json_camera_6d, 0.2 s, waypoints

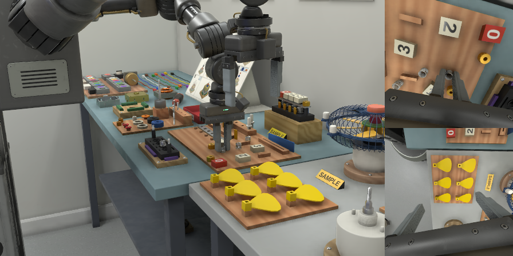R 122 -65 919, 3 96 29, 81 -19 55, 110. L 81 49 1240, 3 96 28, -93 13 -34, 16. Base. Camera 1274, -3 -96 -28
{"right": {"position": [0.122, -0.065, 0.919], "rotation": [-0.581, -0.215, 0.785, 0.813, -0.193, 0.549], "gripper": 0.110}, "left": {"position": [0.081, 0.049, 1.240], "rotation": [0.363, 0.255, -0.896, -0.931, 0.131, -0.340], "gripper": 0.016}, "base": [0.000, 0.000, 0.000]}

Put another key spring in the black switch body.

{"right": {"position": [0.122, -0.066, 0.920], "rotation": [-0.581, -0.215, 0.785, 0.813, -0.192, 0.549], "gripper": 0.110}, "left": {"position": [0.079, 0.018, 1.231], "rotation": [0.362, 0.257, -0.896, -0.932, 0.128, -0.339], "gripper": 0.000}, "base": [0.000, 0.000, -0.001]}
